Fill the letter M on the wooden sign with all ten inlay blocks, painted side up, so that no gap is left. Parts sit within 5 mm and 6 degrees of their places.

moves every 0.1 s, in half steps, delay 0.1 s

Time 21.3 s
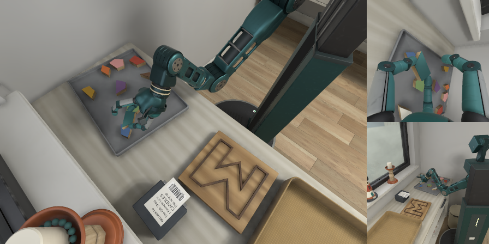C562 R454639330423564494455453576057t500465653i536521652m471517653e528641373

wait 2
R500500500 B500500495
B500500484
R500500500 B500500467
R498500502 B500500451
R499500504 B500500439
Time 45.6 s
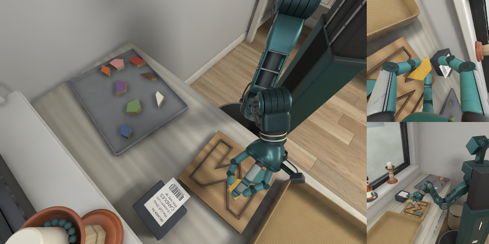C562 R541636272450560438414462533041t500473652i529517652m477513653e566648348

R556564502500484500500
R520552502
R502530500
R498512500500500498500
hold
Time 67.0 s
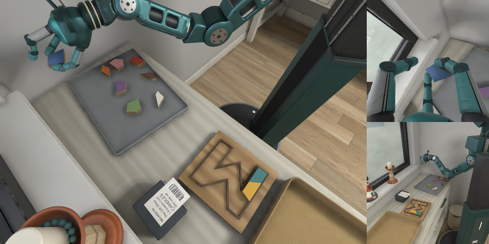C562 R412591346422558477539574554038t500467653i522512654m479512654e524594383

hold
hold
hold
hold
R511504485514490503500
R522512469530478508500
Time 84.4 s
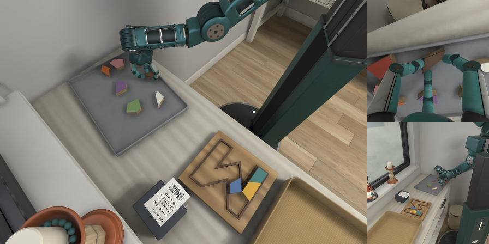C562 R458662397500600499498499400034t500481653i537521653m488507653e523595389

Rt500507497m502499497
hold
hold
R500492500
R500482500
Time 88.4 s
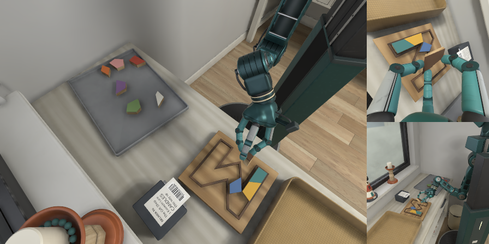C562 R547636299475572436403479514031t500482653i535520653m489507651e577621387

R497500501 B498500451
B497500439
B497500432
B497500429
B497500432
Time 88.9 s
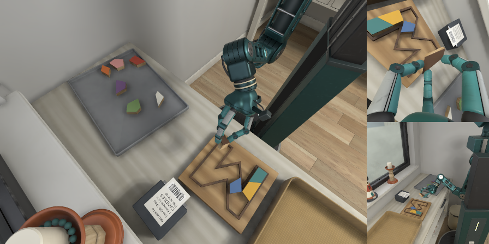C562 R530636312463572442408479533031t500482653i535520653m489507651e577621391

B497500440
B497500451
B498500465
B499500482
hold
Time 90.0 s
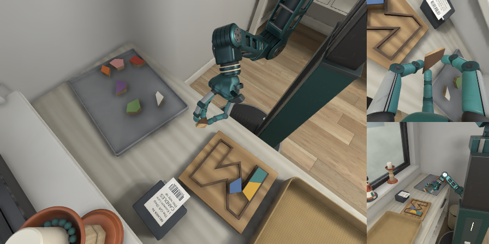C562 R518636327453572450415479549031t500482653i535520653m489507651e579621397

E512502
E535506
E560510
E570512
E558509
hold
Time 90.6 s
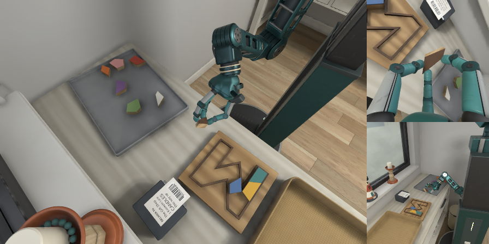C562 R518636327453572450415479549031t500482653i535520653m489507651e579621397

hold
hold
hold
hold
hold
R502500496501500498500
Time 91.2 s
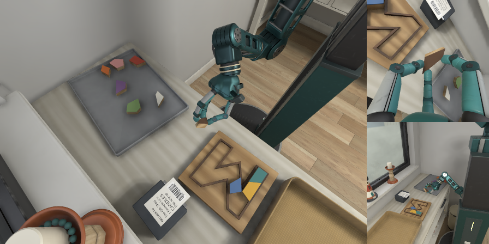C562 R518636327453572450415479549031t500482653i535520653m489507651e579621397

R511504476505498489500
R522508453512496479500
R538514423522494468500
R552518403530494459500
R565522396535494459500
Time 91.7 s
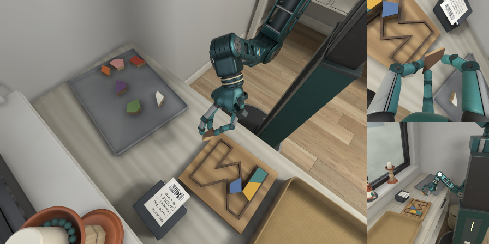C562 R524638315468585458411489545031t500482653i535520653m489507651e572619389

R572526399536494462500
R577532408539496465500
R576534419538496471500
R558536443527498480500
R533534467515498487500
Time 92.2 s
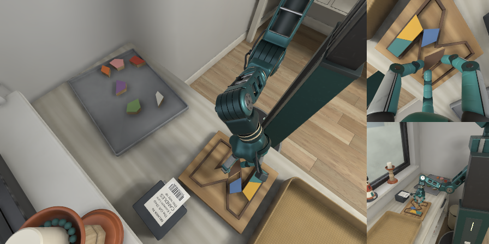C562 R544647292498599490408503540031t500482653i535520653m489507651e563606362

R512522488505500494500
R503506499
hold
hold
hold
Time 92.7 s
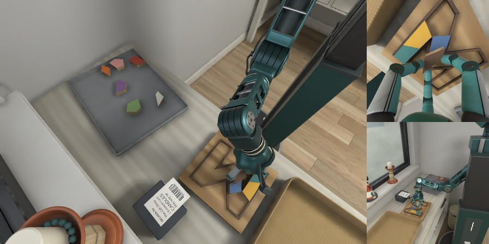C562 R547650289502600494409505540031t500482653i535520653m489507651e562602356

hold
hold
R497500501
R494502504
R492502507498498499500
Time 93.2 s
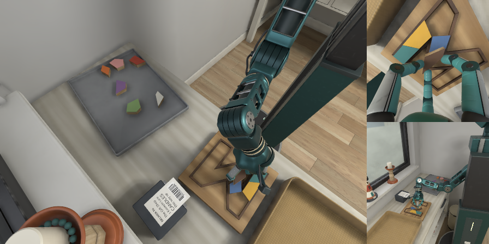C562 R547650289502600494409505540031t500482653i535520653m489507651e562602357

R491502509
R492502507499500497500
R490502506499500497500
R493504506
R496508503
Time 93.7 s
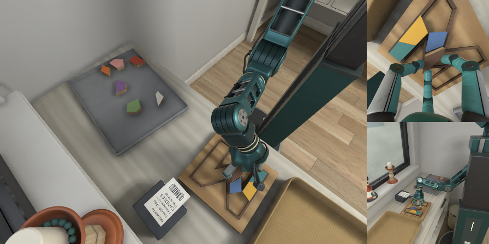C562 R544651291504600493408507539031t500482653i535520653m489507651e561602358

R499510502
R500510500
R501512498
R501512498
R501510498
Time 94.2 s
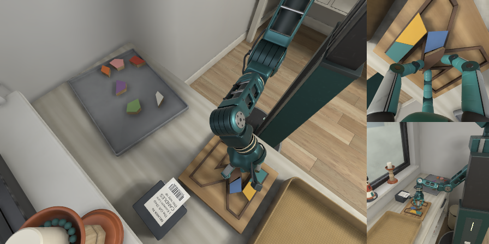C562 R544654291504600493408507539031t500482653i535520653m489507651e561603358

R501508498
R503508499
R502508501
R500508500
R500508500
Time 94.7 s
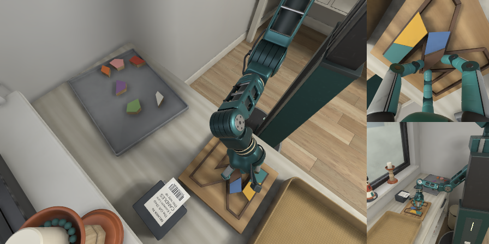C562 R545656291504600493408507539031t500482653i535520653m489507651e561603358

hold
R500502500
hold
hold
Rt500492500i505503500m493504500
Rt500489499i513507500m493504499
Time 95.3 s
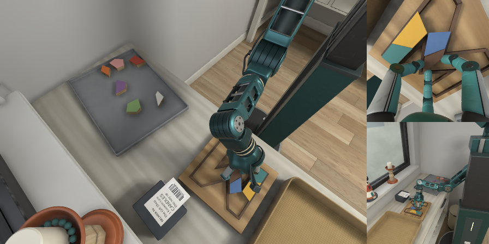C562 R544657291504600493408507539031t500482653i535520653m489507651e561603358

Rt500490498i514508500
Rt500493500i508505500m492505500
Rt500500501i500500499m495503502
Rt500503501i496498500m498501502
hold
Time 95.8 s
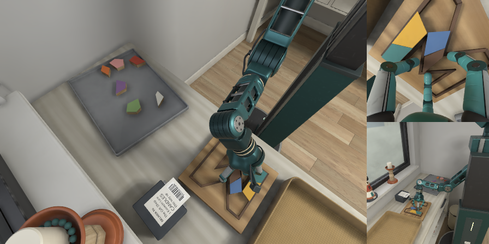C562 R544657291504600493408507539055t500471652i547527653m479512651e561603358

Rm502499501
Rm502499502
Rm502499502
R500502500
hold
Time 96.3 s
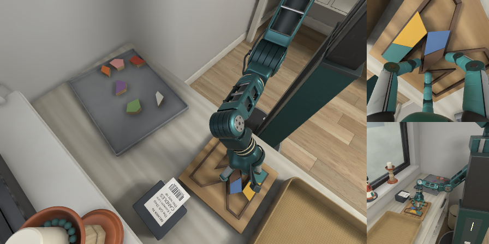C562 R544657291504600493408506539049t500474652i544525653m480512653e561602358

R501502498m500500499
R501494498m499501498
R501482498m496502498
R500468500m498501499
R495460502497502501500
R474464508487508505500m501499501
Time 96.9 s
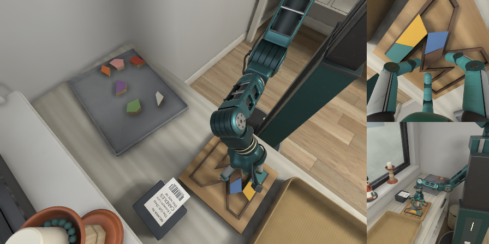C562 R544653291504600493408507539050t500474652i544525653m479512652e561603358

R448474517473516510500
R424488530462524515500
R411494544455530521500
R409494557454532527500
R416490566457534531500
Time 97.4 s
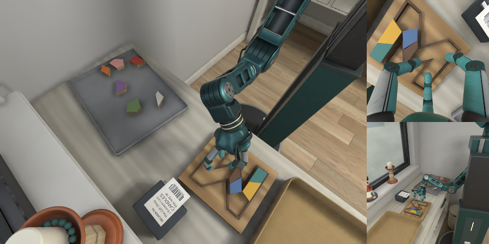C562 R529647296490594468415509552050t500474652i544525653m480512653e562611372

R425486575463534531500
R433488577468532531500
R451502563476524527500
R471514544487516518500
R485514522493510510500
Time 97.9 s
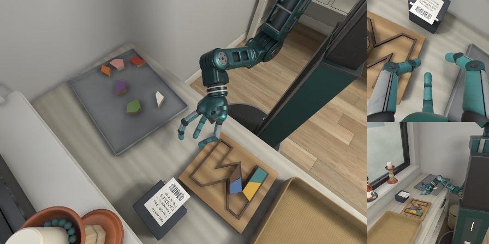C562 R509644314456573448430509571050t500474652i544525653m480512653e575620393

R495506506498504504500
hold
hold
hold
B501500500
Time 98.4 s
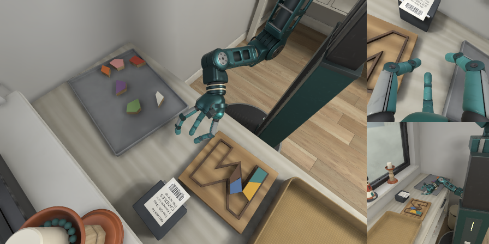C562 R507646316451569448433508574050t500474652i544525653m480512653e578620396

B509500504
B521500511
B529500515
B524500513
R496502503
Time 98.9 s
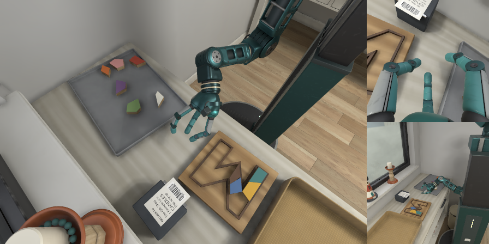C562 R502646318452570446431507572050t500474652i544525653m480512653e572620399

hold
hold
hold
hold
hold
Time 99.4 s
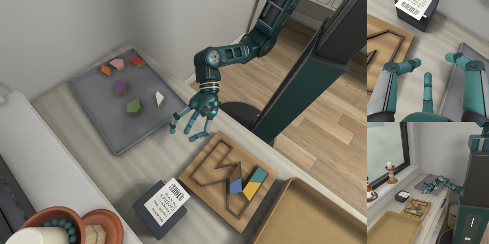C562 R503646318452569446430507571050t500474652i544525653m480512653e569620400

hold
hold
hold
hold
R483500516507516499500t500495500i492496500m494503500
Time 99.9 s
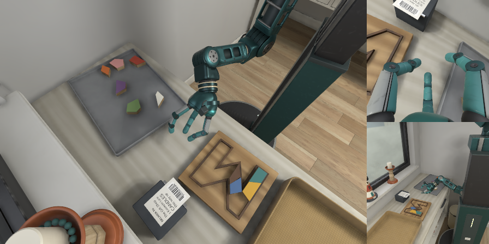C562 R502646318452570446430507571050t500474652i544525653m480512653e569620400

R464498535515532497500t500487500i490494500m487507500
R447496556525552490500t500483500i495497500m483510500
R434496572531568484500t500485500i501501500m485509500
R429496585530574477500t500491500
R428498596525576473500
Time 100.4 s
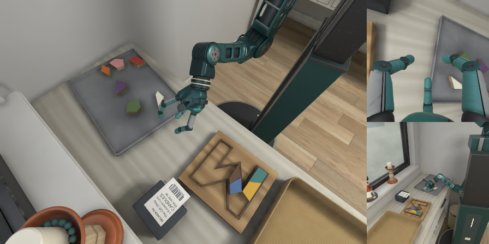C562 R490646332444581482465496594070t500457652i538522653m463521653e567620397

R431500604517578466500
R435504608509580464500
R443510610499578463500
R451516610492572467500
R468522585491552478500
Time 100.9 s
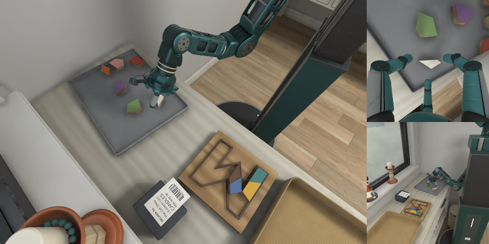C562 R474648361476595520531488594074t500455652i539523653m460523653e550614392

R482526552493532487500
R494518520496514495500
hold
R501500498
hold
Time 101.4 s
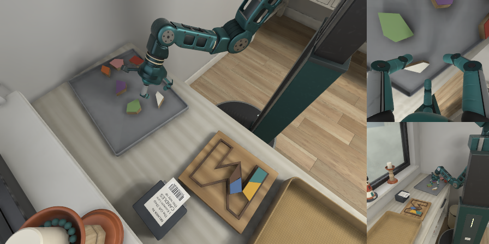C562 R470652371489598519549489586074t500455652i539523653m460523653e545613396

hold
hold
hold
Rt500506500i506503500m504498500
hold
Ri506503500
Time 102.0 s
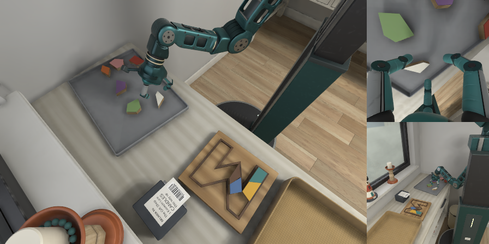C562 R470652371488597519549489587074t500455652i540523653m461523653e546613396

Rt500505500i506503500m504498500
Rt500505500i506503500m504498500
Rt500505500i506503500m504498500
Rt500505500i506503500m504498500
Rt500505500i506503500m504498500
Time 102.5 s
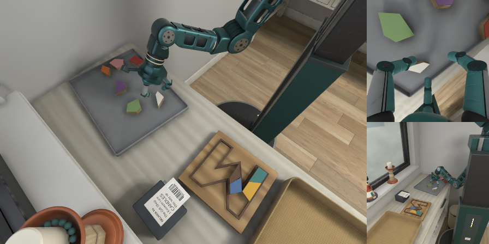C562 R470652371488597519549489587071t500464652i549528653m467519653e546613396

Rt500503500i505503500m504498500
Ri504502500m504498500
Ri503502500m503498500
Ri503502500
Ri505503499
Ri503502500
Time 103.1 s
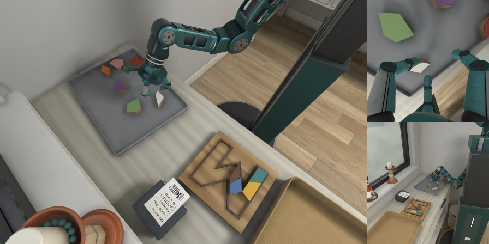C562 R470652371488597519549489587069t500469652i557533653m472516653e546613396

hold
hold
Ri501501500
hold
hold
Ri501501500
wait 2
R507508499500504500500i501501500
R514516498500506500500
R515522497
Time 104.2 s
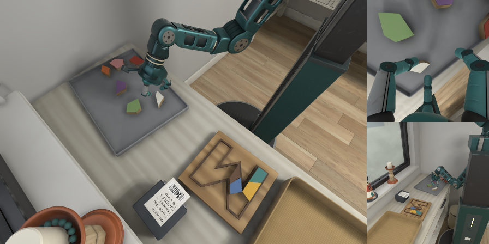C562 R471652371488597519550489586073t500469652i562536653m473516653e546613396

R511524497500502500500i501501500
R504528500
R501530503500502500500
R499524502i501501500
R499514502
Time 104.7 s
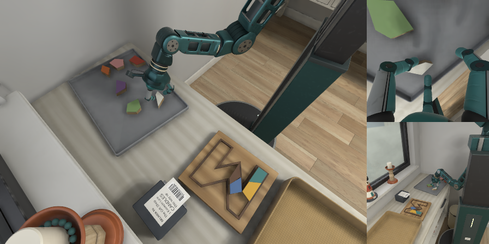C562 R473659370489597520552489585074t500469652i563536653m473516653e549615396

R500506500
Ri501501500
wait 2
Rt500503501i501501500m502499501
hold
Rt500504501i501501500m502499501
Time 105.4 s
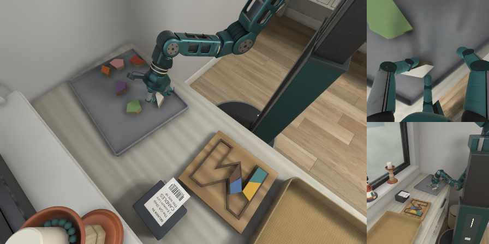C562 R473661370489597520552489585075t500469653i565537653m473516653e550615397

Rt500505500i501501500m503498500
Rt500506499m503498500
Rt500505499i501501500m504498500
Ri501501500m504498500
Rm504498499
